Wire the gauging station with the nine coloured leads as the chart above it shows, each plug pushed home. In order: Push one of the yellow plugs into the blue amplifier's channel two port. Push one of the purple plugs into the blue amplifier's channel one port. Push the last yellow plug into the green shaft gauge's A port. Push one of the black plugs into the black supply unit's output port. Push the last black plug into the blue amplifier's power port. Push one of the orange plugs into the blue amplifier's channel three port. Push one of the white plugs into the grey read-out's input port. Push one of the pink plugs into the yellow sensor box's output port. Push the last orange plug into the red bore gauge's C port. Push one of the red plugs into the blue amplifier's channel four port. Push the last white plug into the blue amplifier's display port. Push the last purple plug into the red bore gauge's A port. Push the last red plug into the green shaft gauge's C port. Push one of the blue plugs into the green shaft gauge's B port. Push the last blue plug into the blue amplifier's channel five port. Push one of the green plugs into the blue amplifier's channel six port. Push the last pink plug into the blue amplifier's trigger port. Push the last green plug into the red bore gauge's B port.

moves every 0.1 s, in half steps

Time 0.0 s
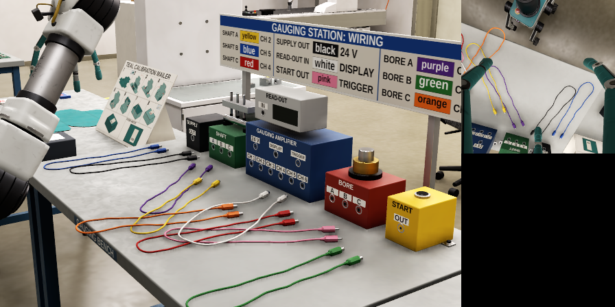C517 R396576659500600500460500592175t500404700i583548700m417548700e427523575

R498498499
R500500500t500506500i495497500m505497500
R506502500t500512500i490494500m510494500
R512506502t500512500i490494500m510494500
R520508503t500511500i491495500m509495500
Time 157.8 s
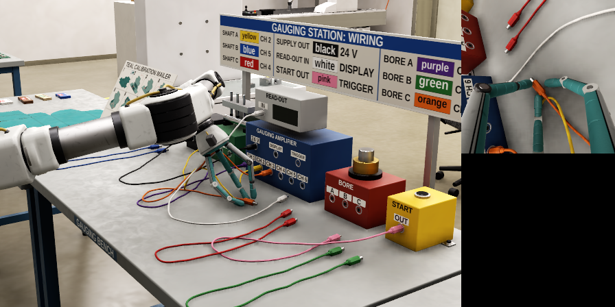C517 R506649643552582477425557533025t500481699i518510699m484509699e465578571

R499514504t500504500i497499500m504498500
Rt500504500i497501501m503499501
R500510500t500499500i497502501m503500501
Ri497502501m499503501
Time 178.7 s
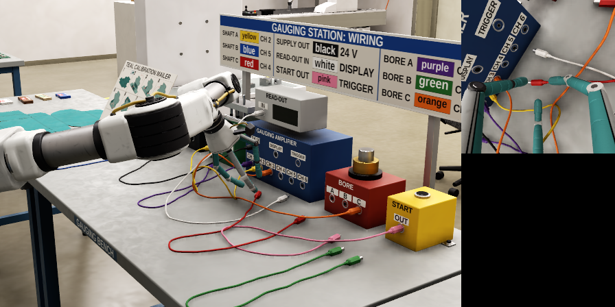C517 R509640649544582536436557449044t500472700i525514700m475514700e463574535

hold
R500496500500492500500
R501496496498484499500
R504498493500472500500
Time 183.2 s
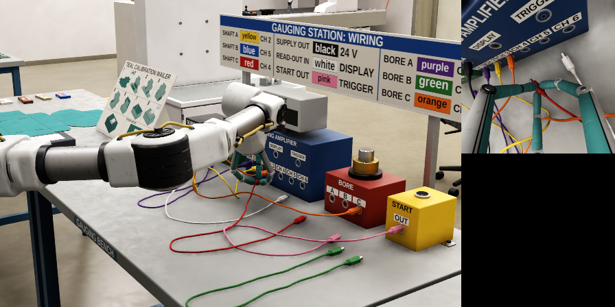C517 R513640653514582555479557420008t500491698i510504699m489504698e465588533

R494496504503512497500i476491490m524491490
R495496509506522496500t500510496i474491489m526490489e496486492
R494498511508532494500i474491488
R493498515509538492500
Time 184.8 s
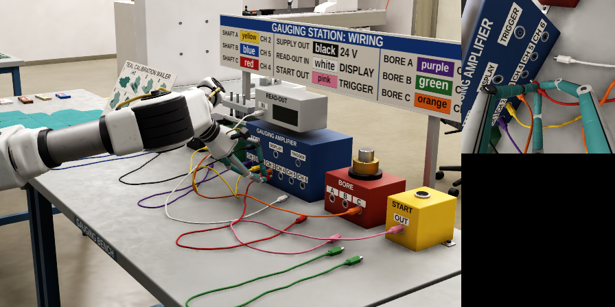C517 R517640660563567538443574464007t500494697i510505698m489505698e465574545

Ri472494488
R499498502
hold
Rt500504499
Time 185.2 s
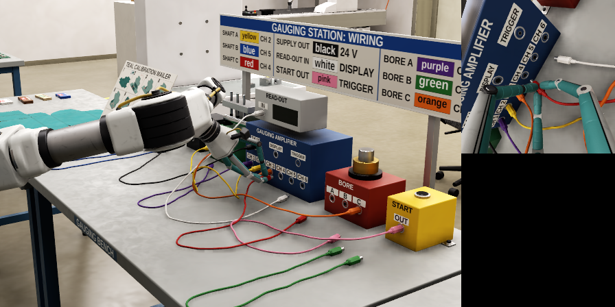C517 R517640660563567538443574465007t500493697i510505699m489505698e465574545

Ri472495488
Rm528494488
Rt500504499
R501498504503500497500t500503499i471495488
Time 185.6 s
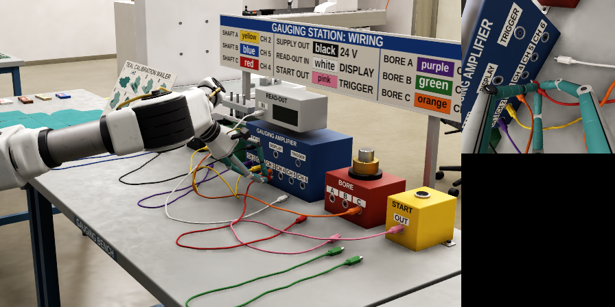C517 R517640660563567538443574465007t500493697i510505699m489506698e465574545

R506498508504500495500
R509498509504502493500
R513500513
R519502519
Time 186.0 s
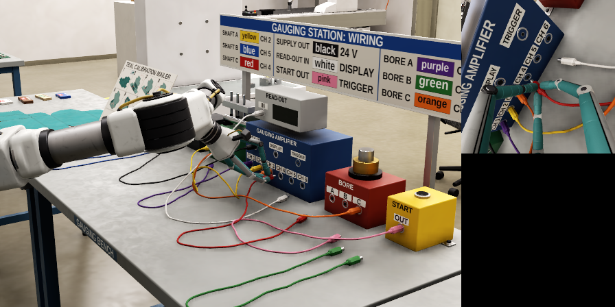C517 R519640662565565539444576467007t500493697i510505699m489506698e465574546

R524504523
R521504520m529494488
R514504515t500513494i476487489m524487490
R508500509
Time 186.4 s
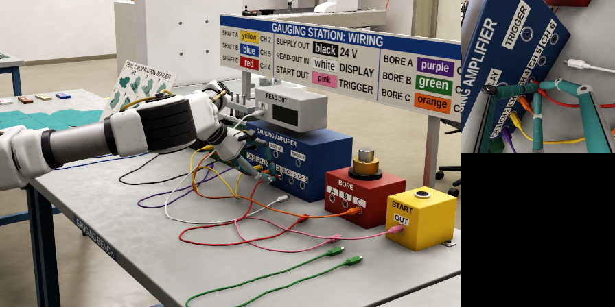C517 R523641665565565539444576467006t500495696i510504699m489505698e466576549

R506498506
R506496506
Rt500511496
R505496504
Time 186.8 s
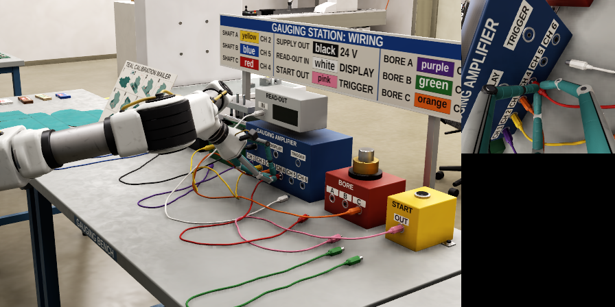C517 R523641665565565539445576467006t500496696i510504699m489505699e466576550

hold
hold
R505498504
R504498506501500498500
R506496506
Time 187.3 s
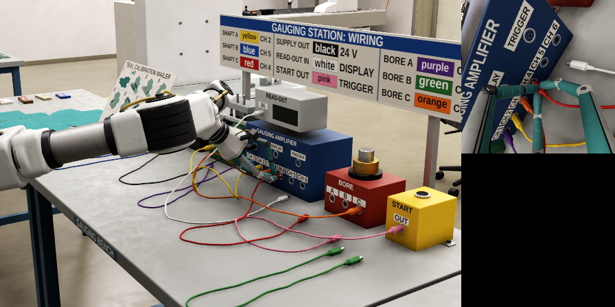C517 R524641665565565539444576467005t500496696i510504699m489505699e466576550

R508496507
hold
hold
R506498506
hold
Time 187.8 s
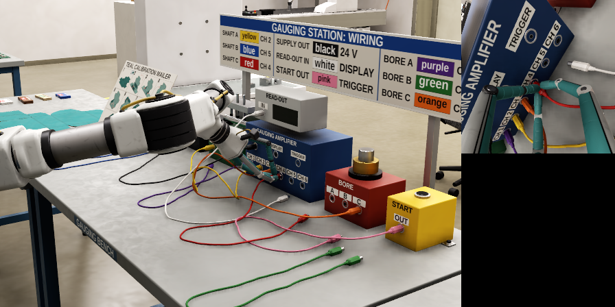C517 R524640666566565539445576467005t500497695i510505699m489506699e466576551

hold
hold
R505500504500498500500t500504498i487493495m512493495
R503500503t500499500i500500501m500500501
R500504500499496502500i501500500m499500500
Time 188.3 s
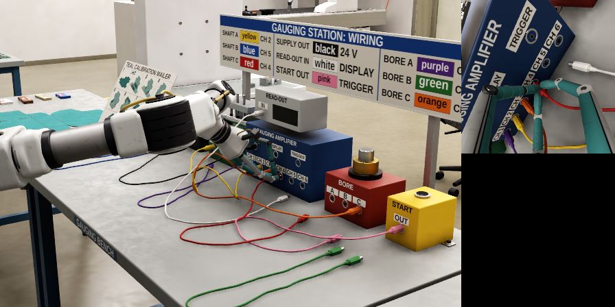C517 R525641666565565540445576466006t500497695i511504699m488507699e466576550

R495506496499496504500t500497501i501501500m499501500
R490506492499496504500i501502499m499501499
R490506492497496503500t500497501i502503500m498502500
Rt500492502i504504500m496503500
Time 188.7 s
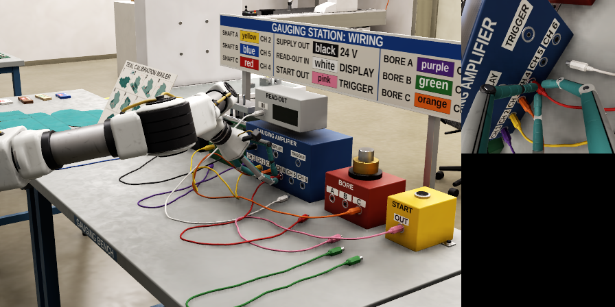C517 R524642665563566541444575465012t500493696i513506699m486508699e466577549

R494502498t500489503
Rt500488503m499501501
Rt500490502
Rt500498500
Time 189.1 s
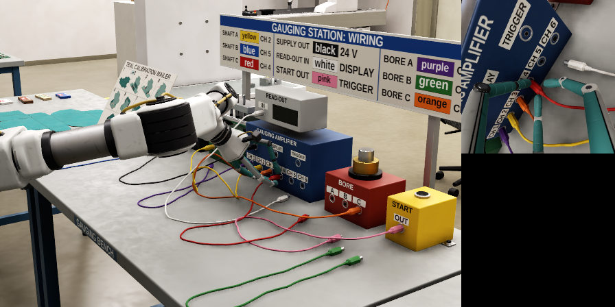C517 R523642665563567540444574464027t500478700i516509699m484509700e466577549

Rt500502500
Rt500505500i496499501m505497500
R497498503t500505500
Rt500505500i496498500m505497499
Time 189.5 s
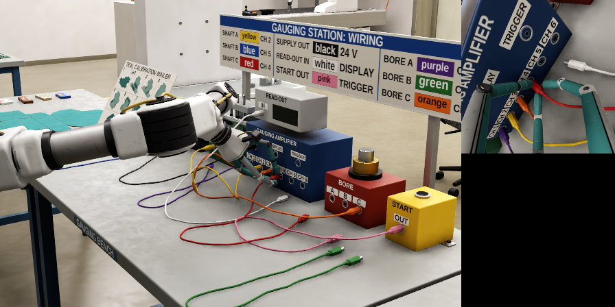C517 R523642665563567540444574464018t500483700i513508700m488507700e466577549

Rt500505500i495497500m501499500
Rt500499500i495497500
Rt500505498i495497498m506497498
Rt500513495i485491493m517490493
R497496503t500518494i480488490m522487490
R497494501m521488491
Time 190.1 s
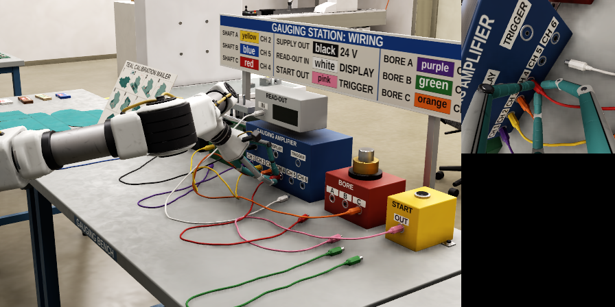C517 R523642665563567540444575464012t500487698i511505699m489505699e466577549

R499492502
R499492502
Ri480489491m521489491
hold
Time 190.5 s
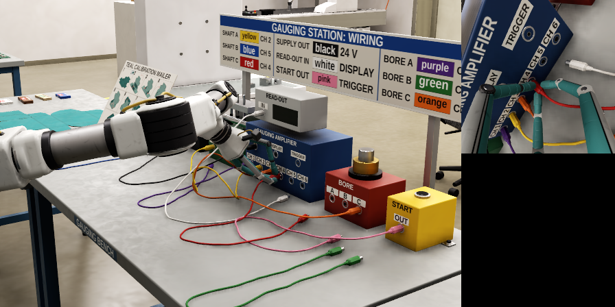C517 R523641665563567540444574464010t500489698i511505699m490506699e466577549

Rt500514495i478488490m522488490
R499496502t500514495m523487490
Rt500515495i477488490
Rt500518493i473485487m527484487
R501498504t500522491i467482483m533481483
R503498505t500524490i465480481m536479480
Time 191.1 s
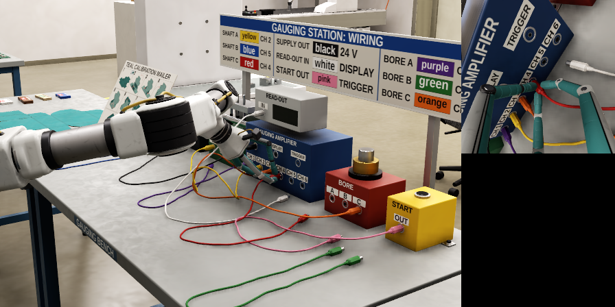C517 R524641665563567540444574464009t500492697i511506699m490506699e466577549

R504498506
R506498506i464480481e501500504
R510498508e501500504
R515496511
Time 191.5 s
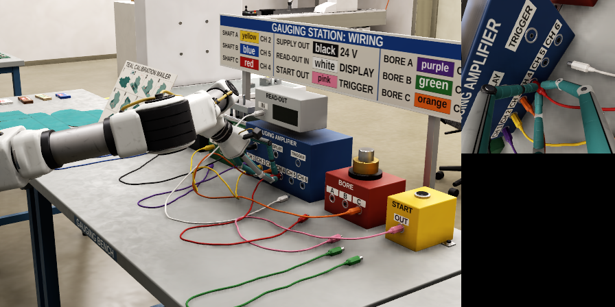C517 R524641666563567540444574464008t500493696i511506699m490507699e466576550

R522498516t500520492i464480480
R522500516t500516494i463482480m538479479
R514502509
R498506499t500511495i469488484m533483482
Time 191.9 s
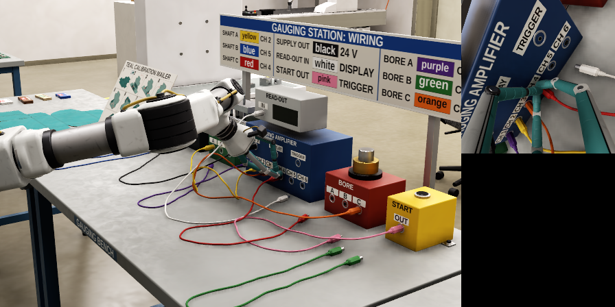C517 R527640668562567541444575464000t500503693i507497697m493501698e466576552

R487504489500500500500t500506498i475492489m526488487
R485506489t500486507i500507503m499504502
R486504491i497506503
Rt500488505i495506502m499504501
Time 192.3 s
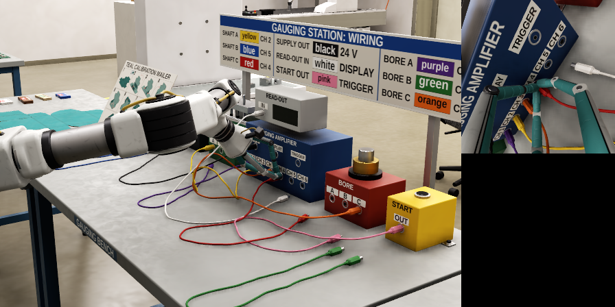C517 R525640666563566541444575464006t500491699i510499700m491502700e466576550

Rt500497501i494504499m504501499
Rt500514495i481495492m518492493
Rt500524490i469487484m531485485
Rt500525488i462484479m537482480
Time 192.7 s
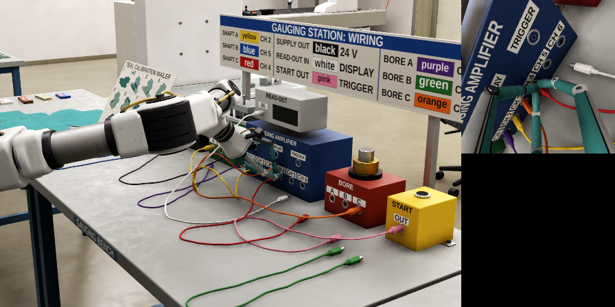C517 R525641666563567541444575464002t500497697i509499700m491501699e466576550

Rm537483480
R497498501t500520491
R497498501
Rt500504500i478498490m526490486
